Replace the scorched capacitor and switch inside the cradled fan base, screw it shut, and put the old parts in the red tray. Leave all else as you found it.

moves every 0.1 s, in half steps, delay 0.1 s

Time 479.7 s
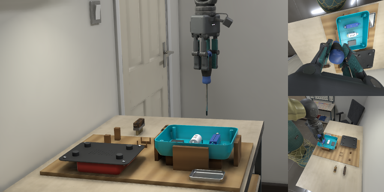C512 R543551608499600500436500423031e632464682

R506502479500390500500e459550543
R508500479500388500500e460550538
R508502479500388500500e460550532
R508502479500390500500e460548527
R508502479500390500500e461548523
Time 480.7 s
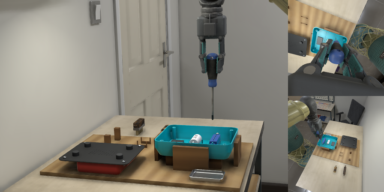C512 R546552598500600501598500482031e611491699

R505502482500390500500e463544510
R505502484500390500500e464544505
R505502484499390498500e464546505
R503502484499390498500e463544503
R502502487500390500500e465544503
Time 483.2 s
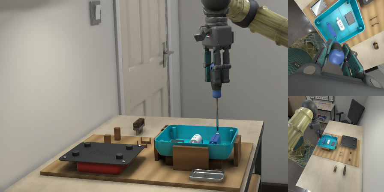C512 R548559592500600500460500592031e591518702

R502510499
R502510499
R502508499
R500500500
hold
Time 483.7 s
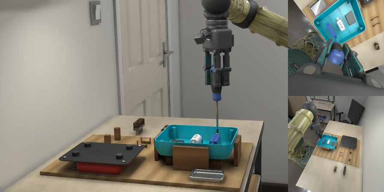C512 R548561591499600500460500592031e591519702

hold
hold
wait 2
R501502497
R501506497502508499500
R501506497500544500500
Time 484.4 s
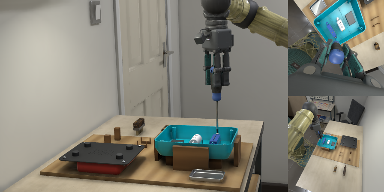C512 R548561591500600500460500592031e591519702

R501506497499584498500e516470497
R501506497499602498500
R499506498499606498500e521460493
R499506496499606498500e518462492
R499506496500608500500
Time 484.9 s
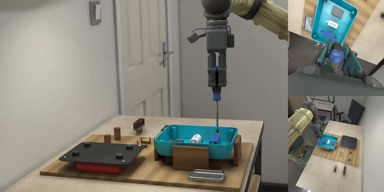C512 R549561591500600500530500595031e596510701

R499506496500608500500e524454488
R499506498500610500500
R497506499500612500500e527454485
R497506499500614500500
R497506499502612499500e527450479
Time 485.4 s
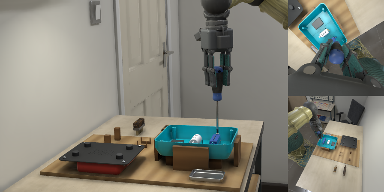C512 R548561591500600500597500525031e602497698

R498506501502614499500
R498506501502614499500e529446474
R500506500502612499500
R500506500502612499500e533444464
R500506500502612499500
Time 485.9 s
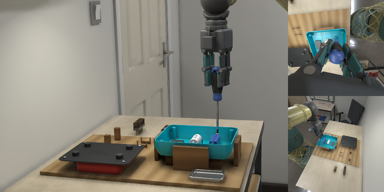C512 R548561590500600499570500428031e611483691

R498506501502612499500e534442455
R498506501502612499500
R498506501502612499500e537440444
R498506501502614499500
R498506501502614499500e540440428
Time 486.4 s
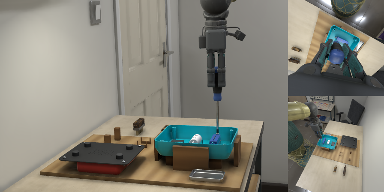C512 R548561590500600499473499404031e620468679

R498506501502612499500
R498506501503612501500e542442415
R498506501503614501500
R498504501503612501500e543446398
R499504503504610501500
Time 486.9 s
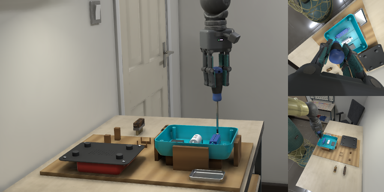C512 R548561590500600499403500476031e632452659

R499504503504580501500e529468419
R498504501503536501500
hold
hold
R500492500
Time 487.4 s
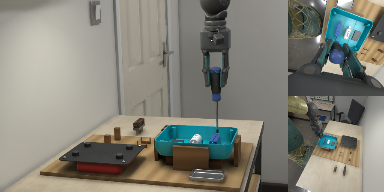C512 R548561590501600500405501531031e637446644

R500480500503492503500
R500480500503450501500
R500490500500406500500e467536588
R498500501499386498500e453552608
R498500501499384498500
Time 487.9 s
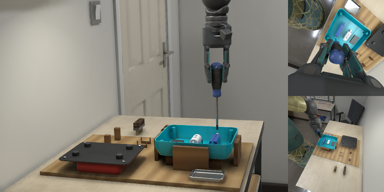C512 R548558590499600501400500495031e636449653

R501496497499382498500e452560593
R501496497500382500500
R500500500498382501500e454564578
R500500500497384499500
R502498499500382500500e454566561
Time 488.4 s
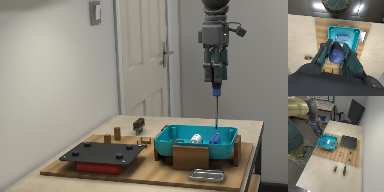C512 R548558591500600500460500408031e623465677

R501496497500382500500
R501498497500384500500e460562544
R500498500500386500500
R500498500500388500500e463558535
R501498497500386500500
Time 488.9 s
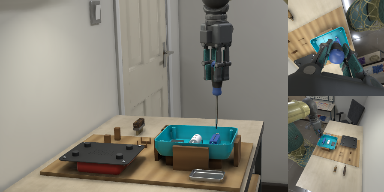C512 R548557591500600500563500423031e612482690

R501500497500386500500e464556526
R501498497500388500500
R500498500500390500500e467554521
R502498499500390500500
R500498500500392500500e471552516
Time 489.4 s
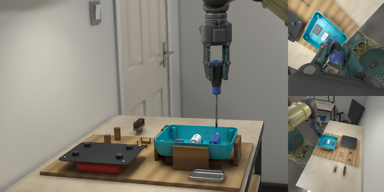C512 R548556591500600500600500507031e603496697

R499498498500392500500
R500498500500392500500e472548511
R502498499500392500500
R502498499500394500500e473546507
R501498497500392500500
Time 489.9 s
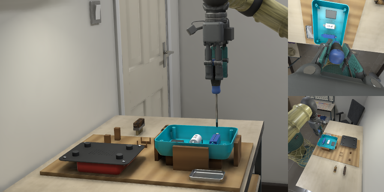C512 R548556591500600500537500593031e596509701

R499498498500396500500e474546504
R500498500500434500500
R502500499500476500500
R502498499500496500500
hold
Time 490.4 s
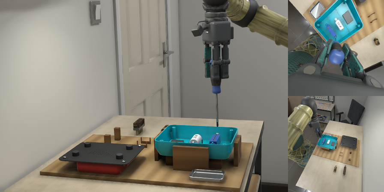C512 R548556591500600500468500595031e591518701

R499500498
R500508500
R500514500
R500518500
R500518500
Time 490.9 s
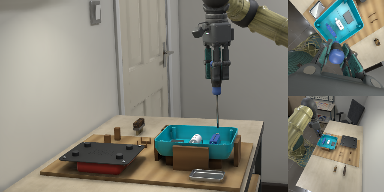C512 R548557591500600500468500595031e591518702

R500516500
R500514500
R500510500
R502506499500504500500
R501506497500540500500e504492499
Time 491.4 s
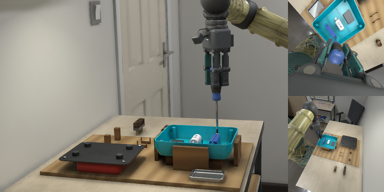C512 R548561591500600500468500595031e591520702

R501506497501582497500
R501506497501604497500e517462494
R503506497500608500500
R501506496499610498500e520458491
R501506496499610498500
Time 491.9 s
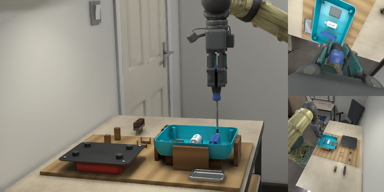C512 R548561591499600500537500593031e595512702

R499506496499608498500e521456487
R499506496500608500500e522458489
R499506496500610500500
R499506498500610500500e526452483
R499506498500610500500
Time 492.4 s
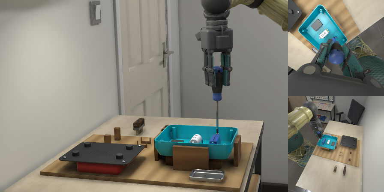C512 R548561590500600500598500517031e601499698

R499506498500610500500e528450476
R499506498502612499500e527450472
R499506498501614497500
R499506498501616497500e531442465
R501506497501614497500
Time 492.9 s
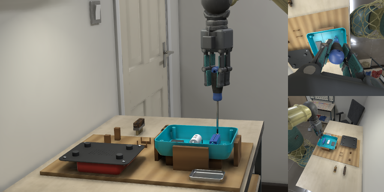C512 R548561590499600500573500431031e609485692

R499506498499614498500e533442458
R500506500499616498500e536444455
R500506500499618498500e537442446
R499506498499620498500
R501506497499620498500e541436430
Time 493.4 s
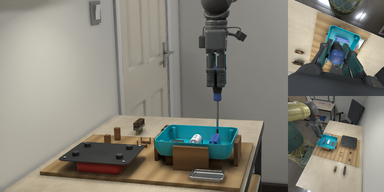C512 R548561590499600500464500407031e619469680

R501506497502618499500e541440426
R500506500500620500500
R501506502499620498500e545442406
R501506502502618499500e543446398
R501506502504590499500
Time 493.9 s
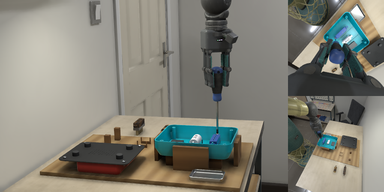C512 R548561590500600499400499491031e632453659

R500504500504542499500
hold
R501504502
hold
R503496501
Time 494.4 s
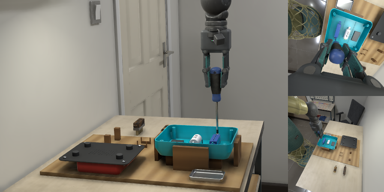C512 R548561590500600499405500531031e636448648

R501484502
R500480500501468497500e492512534
R501486497500420500500e471536579
R498496501500392500500e456552598
R499500503499384498500
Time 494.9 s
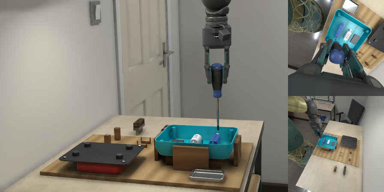C512 R548559590500600501401500514031e634450656

R500498500499382498500e451560589
R499498498498380501500
R498498501498382501500e456564571
R500498500500382500500e453566563
R499498498500384500500e456564554
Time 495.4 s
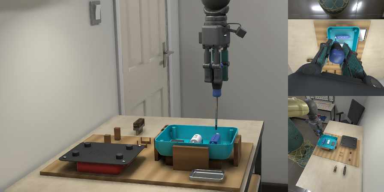C512 R548558590500600500443500418031e622467679

R499498498500386500500e458562547
R500498500500388500500
R500498500500388500500e464558537
R502498499500388500500
R502498499500388500500e465556528
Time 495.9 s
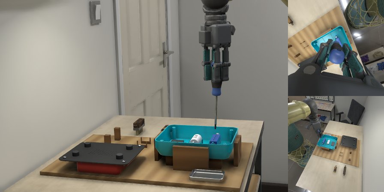C512 R548557591500600500555500417031e611483691

R500498500500390500500
R500500500500390500500e467554521
R499498498500392500500
R499498498500392500500e469550516
R499498498500392500500
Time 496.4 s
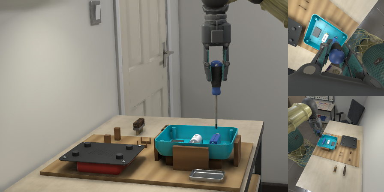C512 R548557591500600500600500495031e602497697

R500500500500394500500e471550514
R500498500500392500500
R500498500500392500500e474548510
R500498500500394500500
R500498500500392500500e475546506
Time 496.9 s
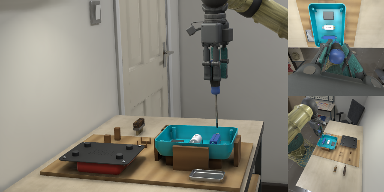C512 R547556591500600500548500588031e595510700

R500498500498392501500
R500498500500410500500e480538502
R500498500500450500500
hold
hold
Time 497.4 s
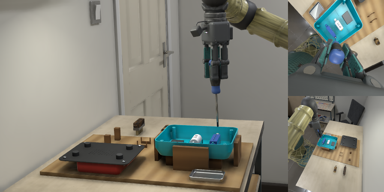C512 R547556591500600500468500595031e589520701

R499508498
R499516498
R500520500
R500518500
R500516500
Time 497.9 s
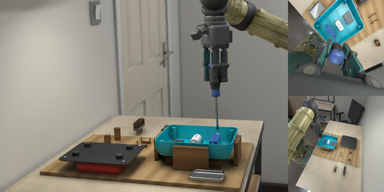C512 R547559591500600500468500595031e589521702

R500512500
R500508500
R501506497500508500500
R502506499500544500500e506490500
R500506500500584500500e515476500
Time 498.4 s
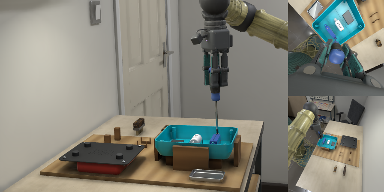C512 R547561591500600500470500595031e589522702

R500506500499606498500
R502506499500610500500e522460497
R504506499500608500500
R502506499500610500500e522460495
R501506497499610498500
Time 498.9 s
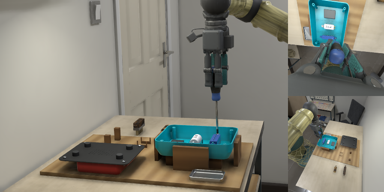C512 R548561592500600500556500583031e595512701

R501506496500608500500e524454490
R503506495500610500500
R501506496500610500500e525456488
R501508497498608501500
R501508497498608501500e526454483
